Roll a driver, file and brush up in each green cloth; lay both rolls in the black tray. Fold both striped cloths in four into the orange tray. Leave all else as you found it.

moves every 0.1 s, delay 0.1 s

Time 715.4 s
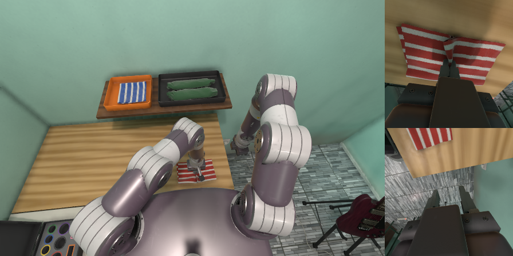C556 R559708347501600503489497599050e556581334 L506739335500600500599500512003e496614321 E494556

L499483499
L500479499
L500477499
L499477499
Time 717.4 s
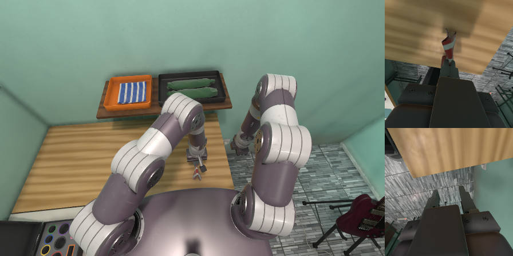C556 R559708347501600503489497599050e556581334 L506709335500600500599500512003e494585318 E494556

hold
hold
hold
hold
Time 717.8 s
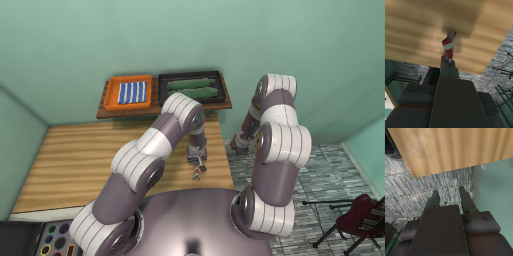C556 R559708347501600503489497599050e556581334 L506709335500600500599500512003e494585318 E494556

hold
hold
hold
hold
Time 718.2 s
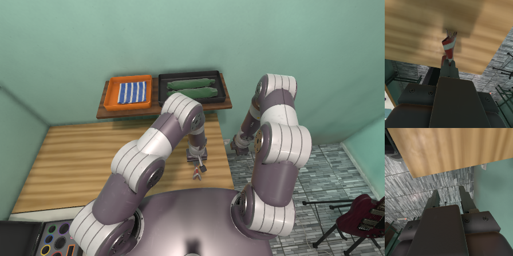C556 R559708347501600503489497599050e556581334 L506709335500600500599500512003e494585318 E494556

hold
L499498499
R499495499e500496502 L499494499e500495501
R499487498e500488502 L499488499e501489501
R499480499e500482502 L499481498e500482501
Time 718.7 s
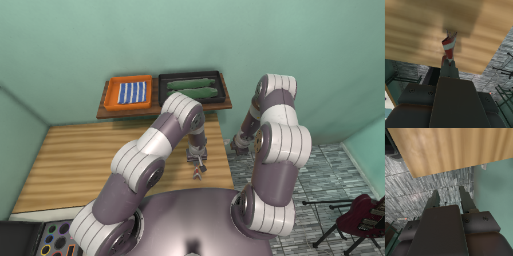C556 R559708347501600503489497599050e556580334 L506709335500600500599500512003e494584318 E494556

R499475499e500477502 L499476498e500477500
R499472498e500473502 L500472499e499473499
R499471498e500472502 L500471499e499473499
R499474499e500475502 L499474499e499475500
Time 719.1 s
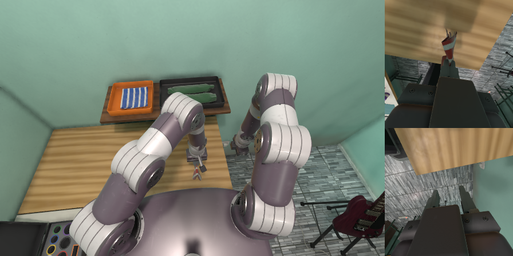C556 R559706347501600503489497599050e556578334 L506708335500600500599500512003e494582317 E494556

R499478499e500479502 L499478499e500479501
R499478499e500479502 L499478499e500479501
R500477498e500478502 L499477499e500478500
R499480498e500482501 L499480499e500481501
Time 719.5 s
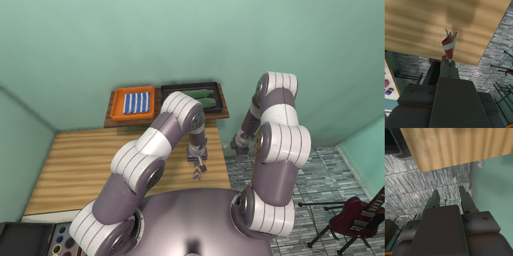C556 R559706347501600503489497599050e556578334 L506707335500600500599500512003e494582317 E494556

R499487499e500489502 L499487499e501488502
hold
hold
hold
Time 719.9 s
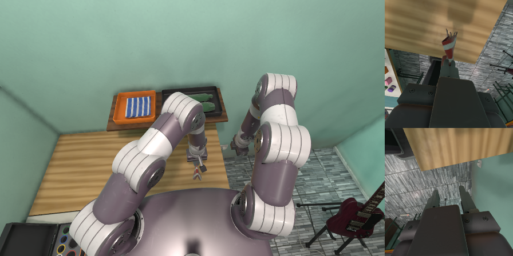C556 R559707347501600503489497599050e556581334 L506709335500600500599500512003e494585318 E494556

R499498498
hold
hold
hold
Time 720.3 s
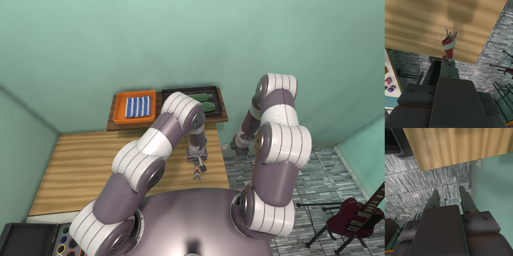C556 R559707347501600503489497599050e556580334 L506708335500600500599500512003e494584318 E494556

hold
hold
hold
hold
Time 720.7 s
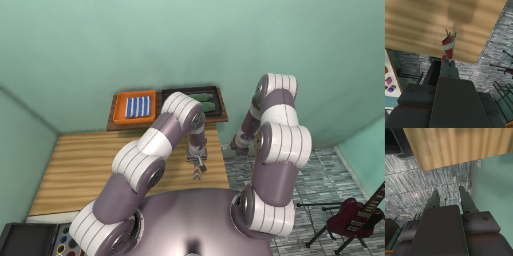C556 R559707347501600503489497599050e556580334 L506708335500600500599500512003e494584318 E494556

hold
L497498498500501500500
L486493497500506500500
L475487497500511500500
L470485497500513500500
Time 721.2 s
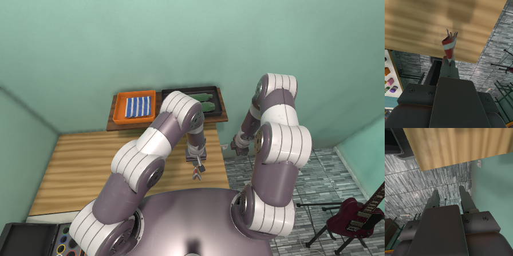C556 R559707347500600503489497599050e556580334 L502706335500600500600500506003e490581319 E494556

L469486497500513500500
L469485496500513500500
L470485496500514500500
L470485497499514500500
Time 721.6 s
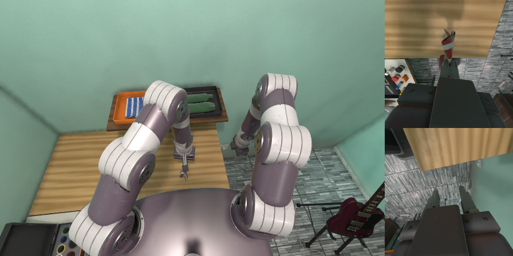C556 R559707347501600503489497599050e557580334 L489700334501600501599500486003e481574320 E494556

L470485497499514500500
L469485497500514500500
L469486496500513500500
L469486496500513500500
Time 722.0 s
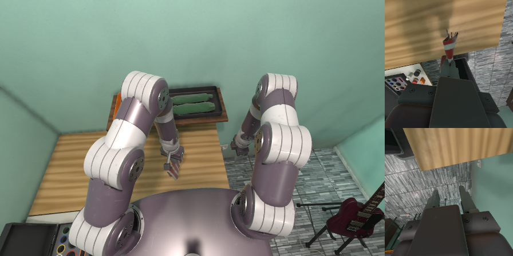C556 R559707347500600503489497599050e557580334 L475694333501600500594499465003e470567320 E494556

L470485496500514500500
L473483498500515500500
L476482500500516501500
L477481501500517501500
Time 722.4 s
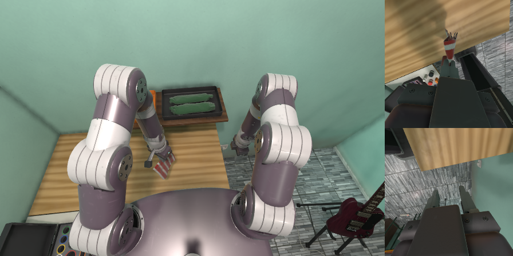C556 R559707347501600503489497599050e557580334 L463687332501600501584500445003e460560317 E494556

L477480501499517500500
L478479502500517500500
L478480501500517500500
L477480501500517500500
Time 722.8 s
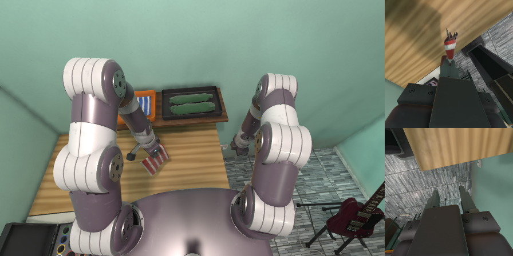C556 R559707347501600503489497599050e557580334 L454678333501600500567500425003e452553311 E494556

L477480502500517500500
L478480502500517501500
L478480502500517501500
L478480502500517500500
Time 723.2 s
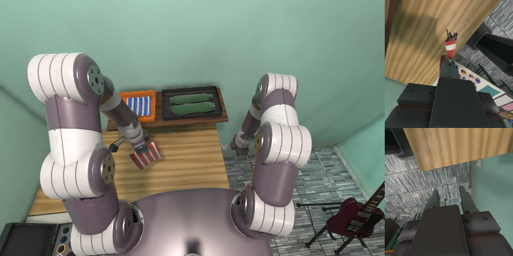C556 R559707347501600503489497599050e557580334 L444670334501600500545500411003e446548305 E494556

L479480503500517500500
L483483508502513501500
L486485514504509501500
L488486517504508501500
